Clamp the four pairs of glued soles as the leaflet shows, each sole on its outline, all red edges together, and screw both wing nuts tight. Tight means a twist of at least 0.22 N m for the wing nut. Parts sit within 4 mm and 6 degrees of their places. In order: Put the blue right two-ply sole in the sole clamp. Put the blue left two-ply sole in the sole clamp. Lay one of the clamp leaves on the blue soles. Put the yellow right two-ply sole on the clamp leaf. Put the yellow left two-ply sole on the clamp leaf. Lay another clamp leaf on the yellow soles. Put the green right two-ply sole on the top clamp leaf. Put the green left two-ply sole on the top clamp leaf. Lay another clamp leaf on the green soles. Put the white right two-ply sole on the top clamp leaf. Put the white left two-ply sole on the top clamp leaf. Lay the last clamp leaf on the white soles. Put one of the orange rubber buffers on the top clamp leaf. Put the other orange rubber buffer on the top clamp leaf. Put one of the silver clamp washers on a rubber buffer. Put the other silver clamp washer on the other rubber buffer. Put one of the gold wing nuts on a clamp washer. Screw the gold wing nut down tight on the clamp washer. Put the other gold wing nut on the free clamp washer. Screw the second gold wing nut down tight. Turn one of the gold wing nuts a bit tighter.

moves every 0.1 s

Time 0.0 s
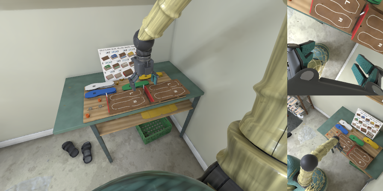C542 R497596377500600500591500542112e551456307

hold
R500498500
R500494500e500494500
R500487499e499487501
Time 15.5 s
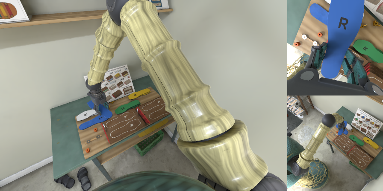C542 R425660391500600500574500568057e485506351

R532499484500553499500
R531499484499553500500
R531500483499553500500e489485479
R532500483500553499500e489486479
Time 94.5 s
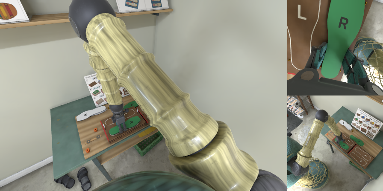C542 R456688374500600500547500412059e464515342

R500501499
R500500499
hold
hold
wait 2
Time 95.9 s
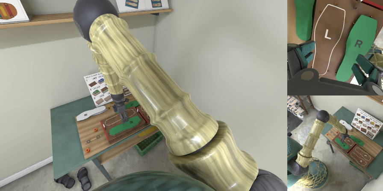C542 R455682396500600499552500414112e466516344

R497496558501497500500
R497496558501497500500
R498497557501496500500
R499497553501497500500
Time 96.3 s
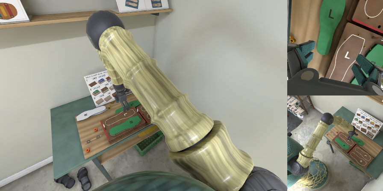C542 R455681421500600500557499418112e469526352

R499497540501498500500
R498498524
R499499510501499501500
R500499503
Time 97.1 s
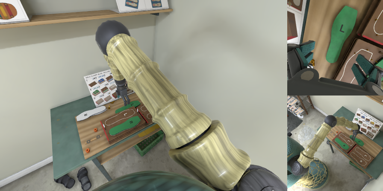C542 R454681434500600500559500419108e471532357

R499534497
R499539498
R500536498501501500500
R500527499
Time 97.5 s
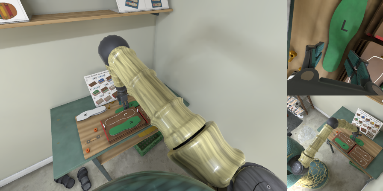C542 R454697433501600500558500419073e470544360

R500518499
R500512499
R501507498
hold
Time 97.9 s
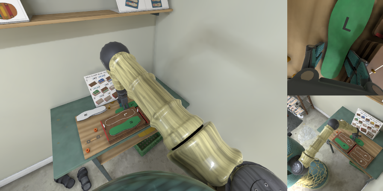C542 R454703433501600500558500418072e469549361

hold
R501500499501499500481
hold
R501500499500500500500
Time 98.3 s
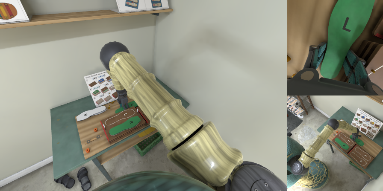C542 R454702433501600501558500419060e469549361

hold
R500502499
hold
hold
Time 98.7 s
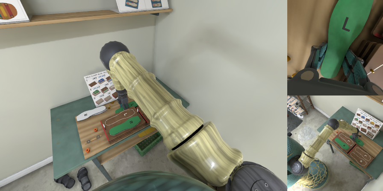C542 R454702433501600501558500419057e469549361

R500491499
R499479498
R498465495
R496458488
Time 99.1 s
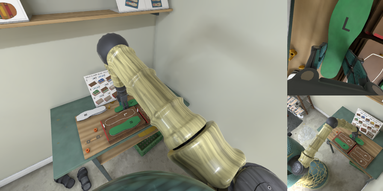C542 R454692431501600501558500419057e469541359

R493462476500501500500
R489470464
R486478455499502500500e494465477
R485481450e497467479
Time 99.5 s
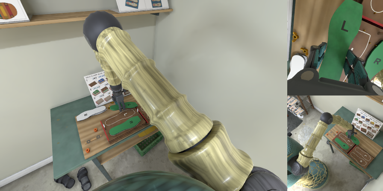C542 R449680415500600501556501417059e467525349

R485484449499502500500e499469480
R485485453e498473480
R489489465e499481486
R493493478e503488494
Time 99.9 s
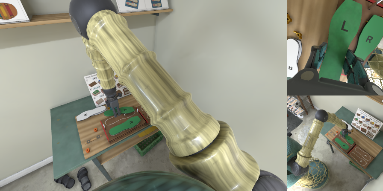C542 R443674397500600501555500416057e465513341

R496497490499501500500e504494499
hold
hold
hold
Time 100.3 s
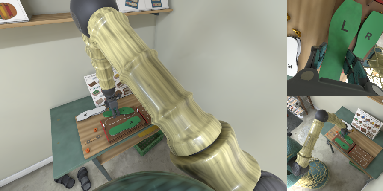C542 R442674396500600500554500416057e466512341

hold
R500504499
R499508499
R499511499
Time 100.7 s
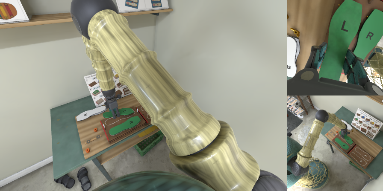C542 R442676395500600500554500416057e466513342

R500512500
R500512500
R499512500
R499512500
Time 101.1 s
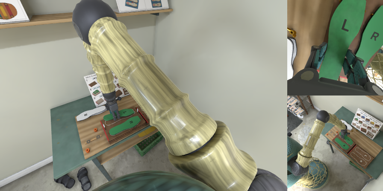C542 R442682396501600500554500416057e464517343

R500512500
R500512499
R500511499
R500509500
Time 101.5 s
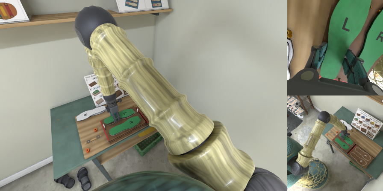C542 R442687395500600500554500416057e464521345

R500507500
R500504500
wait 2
R501503500
R502504501
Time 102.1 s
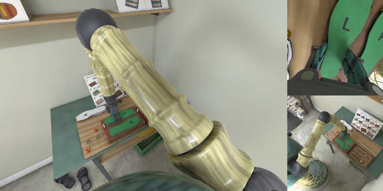C542 R442688396500600500554500416057e463523346

hold
R502504501500499500516
R503504501
hold
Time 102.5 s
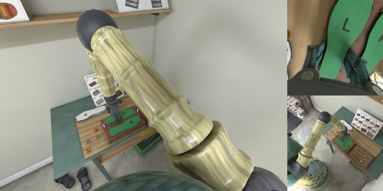C542 R443689396501600500555500416074e464523346

hold
R499499499
hold
R499500500
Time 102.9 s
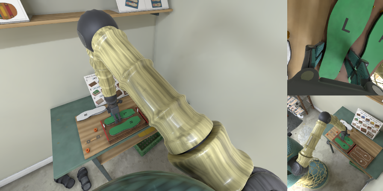C542 R442689396500600500555500416073e464524347

hold
hold
R500499500500500500480
R500500500
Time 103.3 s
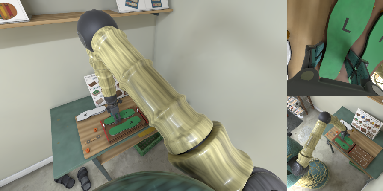C542 R442689396500600500555500416069e464523347

hold
hold
R500500500
R500498500
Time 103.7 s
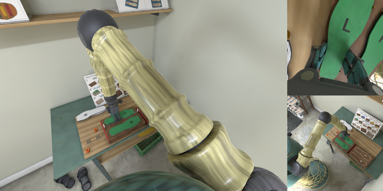C542 R442689396500600500555500416057e464523347

R501495500500500500495
R502496500
R502499500
R501501500
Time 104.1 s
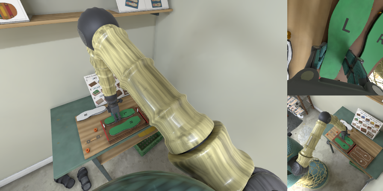C542 R443688396500600500555500416057e464522347

R500502501
R500503500
R500503500500500500517
R500501500
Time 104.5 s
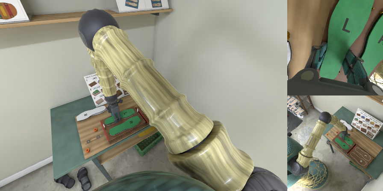C542 R443689396500600500555500416060e464523347

hold
hold
hold
hold
R500489500
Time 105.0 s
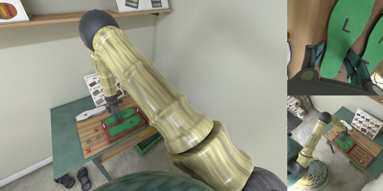C542 R443689396500600500555500416074e464523347

R501477500
R505466500502500500500
R511462500504500500538
R522469501507501501500
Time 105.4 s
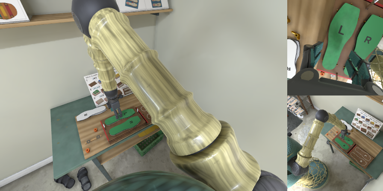C542 R447674397500600505555504416087e467512342

R534482503511502502500
R545494505515502503500
R552501505517502503500
R555504505518503504500
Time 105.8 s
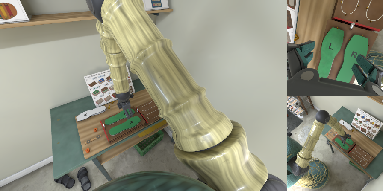C542 R467672398496596528551526418112e477503343

R556504505518503504500e537498525
R556504505517502505500e544503530
R555504505517501506500e552509535
R555504505516500508500e558515538
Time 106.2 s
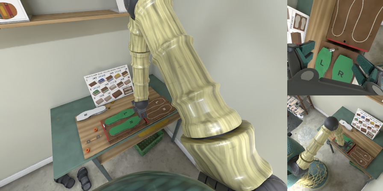C542 R491673400489585551546550427112e497504356

R555504505515499510500e564520538
R555504505514498511500e557524533
R555505504513497512500e543529527
R553504504513496513500e553531526
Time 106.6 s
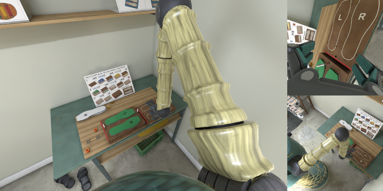C542 R515675401474570567538571441112e521513369

R552504504512496514500e570533525
R553504504511496514500
R549504504511496512500
R537503502509497509500
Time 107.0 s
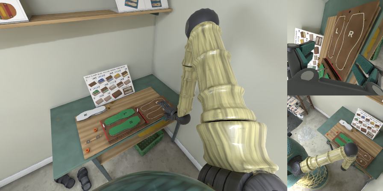C542 R536676402458552575527586456112e551526377

R523502502506498506500e532518504
R511501501503499503500e514509502
hold
hold
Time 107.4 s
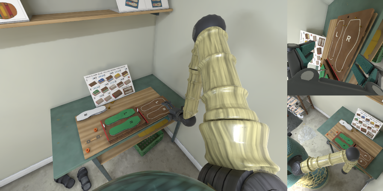C542 R541677403455547576524588460112e561531378

R500500500
hold
R499499500
R498499500
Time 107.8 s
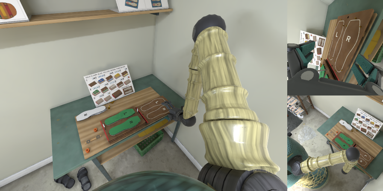C542 R541677403455547576524588460112e561531378

R498499500
hold
hold
hold
R500507498504499503460
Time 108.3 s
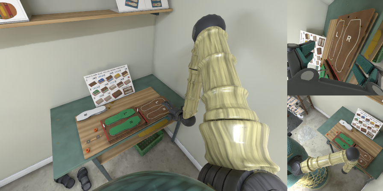C542 R540677403455546576523589461112e561531378

R501516496509499505460
R505524494513500508460
R505528492515500510460
R505530490516500510460e539572504
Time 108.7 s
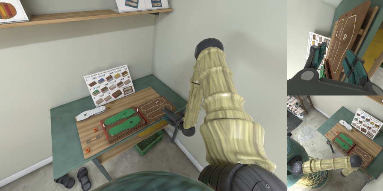C542 R541687400450525583513597479057e571553381

R504528490516500510461e551570495
R505524493514500509500e550562489
R504520497512500507500
R499513503508500504500e510530496
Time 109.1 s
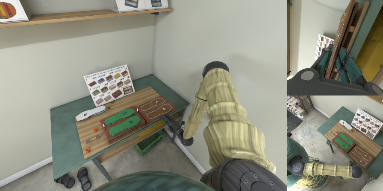C542 R542697398449502586501600498021e587579379

R493505509e501511499
R492500510
R493499509
R495499507
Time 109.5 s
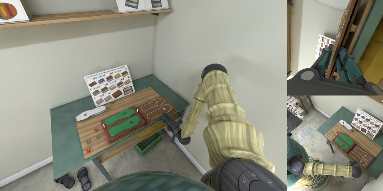C542 R540698403449500586501600500021e587582379

R497500503500500500479
hold
hold
hold
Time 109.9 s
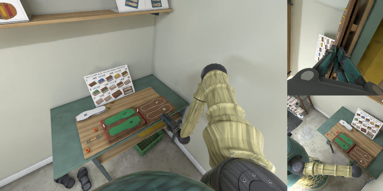C542 R540698403449500586501600500007e587582379

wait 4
R500500499
hold
hold
R500499499
hold
hold
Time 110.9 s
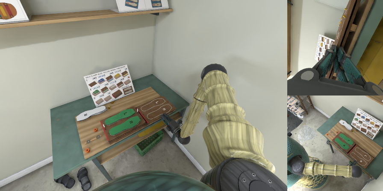C542 R540698403449500586501600500008e587582379

R502499495
R505499489
R508499486
R508499487e513503495
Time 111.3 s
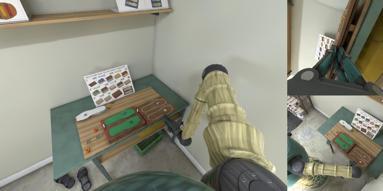C542 R542698399449501586501600500008e589582378

R505499491e515503494
R502499496500500500512
R500499499
hold
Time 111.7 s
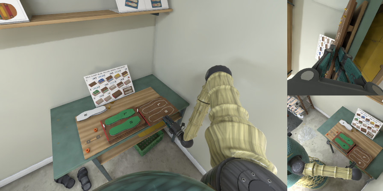C542 R543699397449501586501600500019e592583377

R500499499
hold
R498500504
R494500509
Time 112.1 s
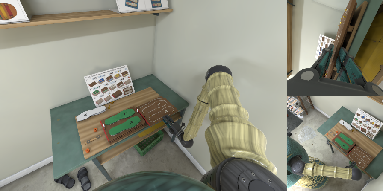C542 R543698398449501586501600500020e592583377

R491500512
R491500513
R494499509
R497499503
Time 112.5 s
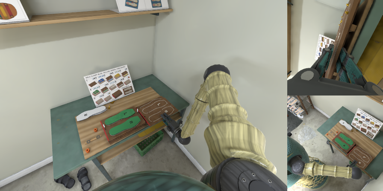C542 R540699403449500586501600500020e590582377

hold
R499500499500500500480
hold
hold
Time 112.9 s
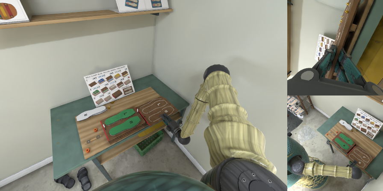C542 R540699403449501586501600500007e590582378

R500499500
hold
hold
R500490499
R500479499
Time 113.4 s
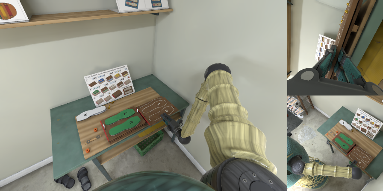C542 R540696402449501586501600499008e591581377

R499466500
R499457500
R499454499
R497456498e507463493
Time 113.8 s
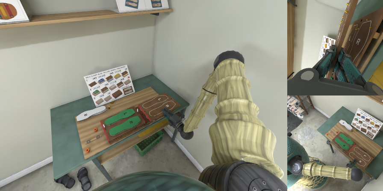C542 R540678402449502586501600498008e596564375

R488463495
R478472490
R466482484502499501500
R456490480
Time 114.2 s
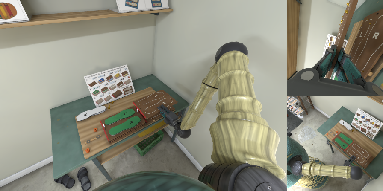C542 R529668398449501586501600499008e593554375

R452494478
R451494477501499501500e470516512
R451494477e468516512
R450494477501498501500e465517511
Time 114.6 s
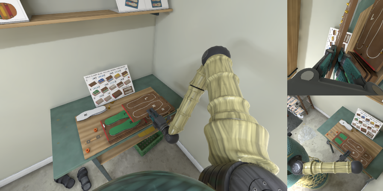C542 R507666388449500586500600500008e581561380

R450494476e476521508
R451494477e485526505
R453494477502499501500e477524507
R453494477502498502500e476527506
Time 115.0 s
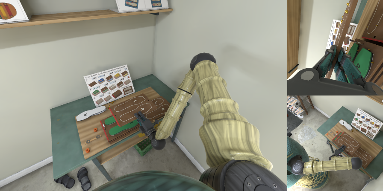C542 R485663379448499586500600501008e571570384

R453494478e480528504
R457495480e473522504
R469497484e476516503
R479496490e489512501
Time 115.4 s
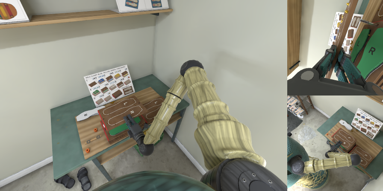C542 R469662371448499585499600501008e561580385

Re500510499
R498498499
hold
hold
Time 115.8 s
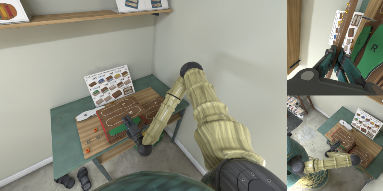C542 R468662371447499585499600501008e560582385

hold
R500499500502500501500
R500502500
R501507500
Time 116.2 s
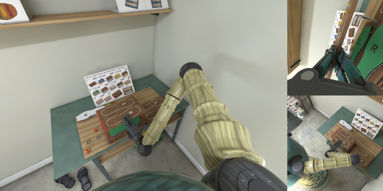C542 R468663371447497585498600502008e560583385

R500513500
R500520501500500500500
R498522501500501500500e500521499
R495519500501502500500e506530496
